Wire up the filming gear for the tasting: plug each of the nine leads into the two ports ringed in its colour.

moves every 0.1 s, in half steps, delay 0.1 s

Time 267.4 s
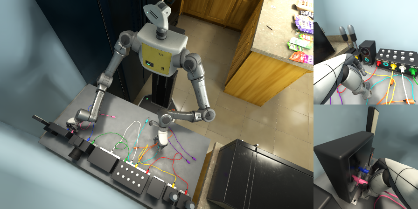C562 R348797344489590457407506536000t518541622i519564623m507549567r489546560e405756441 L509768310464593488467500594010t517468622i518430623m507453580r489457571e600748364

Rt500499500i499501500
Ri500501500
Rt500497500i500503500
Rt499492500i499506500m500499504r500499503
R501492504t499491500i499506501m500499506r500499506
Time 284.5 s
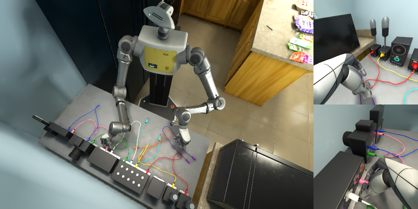C562 R420797311509581442412534533000t518543622i519565623m507548568r489547560e435766418 L548768313468593479445500583010t517468622i518430623m507453580r489457571e623748388

R495500493t502535475
R493498492t502535475
R495496493t502535475
Rt502535475
Rt502534475
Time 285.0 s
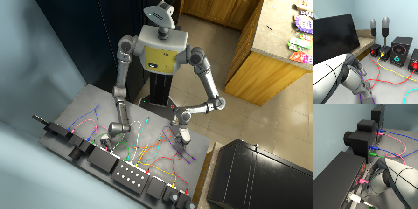C562 R419797310509581442412534534000t519543621i519565623m507548568r489547560e435765416 L548768313468593479445500583010t517468622i518430623m507453580r489457571e623748388

Rt502534475
Rt501534475
R495498493t501534475
R491498486t501534475
R490496481t501534475
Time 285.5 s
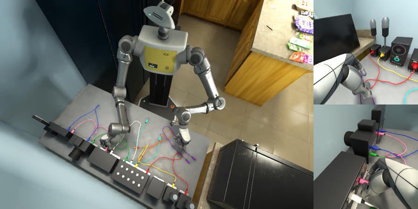C562 R419797309509581442412534534000t519543621i519565623m507548568r489547560e435765416 L548768313468593479445500583010t517468622i518430623m507453580r489457571e623748388

R492496482t501534475
R492496488t505535477
Rt505535477
Rt505535477
Rt505534476
